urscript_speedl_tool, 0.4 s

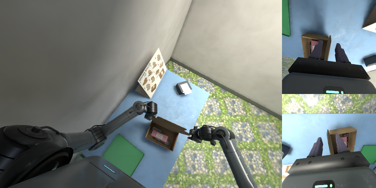R 372 854 7, -1 100 -2, -42 -2 -91, 44. L 64 854 150, -1 100 -2, 43 2 90, 44. Base. Camera 1878, 0 93 36, 100 0 0

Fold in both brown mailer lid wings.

speedl(in_tool([-0.008, -0.001, 0.042, 0.00, 0.00, 0.00]), a=5) # right
rq_move(135) # right
speedl(in_tool([-0.007, 0.002, 0.043, 0.00, 0.00, 0.00]), a=5) # left
rq_move(137) # left
set_base([0.000, 0.000, 0.000])
